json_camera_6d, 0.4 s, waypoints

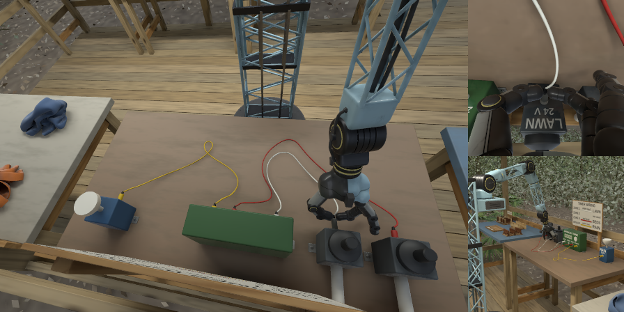R 288 177 607, 11 81 58, 98 0 -19, 6, tips 0 -17 159, 30 95 177, 0 13 161, -30 95 176. Camera 698, -13 -49 -86
{"arm": {"position": [0.288, 0.177, 0.607], "rotation": [0.156, -0.592, 0.790, 0.981, 0.000, -0.193], "gripper": 0.006, "thumb": [0.000, -0.017, 0.159], "index": [0.030, 0.095, 0.177], "middle": [0.000, 0.013, 0.161], "ring": [-0.030, 0.095, 0.176]}}

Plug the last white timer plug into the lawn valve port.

{"arm": {"position": [0.289, 0.184, 0.604], "rotation": [0.156, -0.591, 0.791, 0.981, 0.000, -0.194], "gripper": 0.000, "thumb": [0.000, 0.001, 0.147], "index": [0.030, 0.095, 0.176], "middle": [0.000, -0.014, 0.141], "ring": [-0.030, 0.095, 0.176]}}
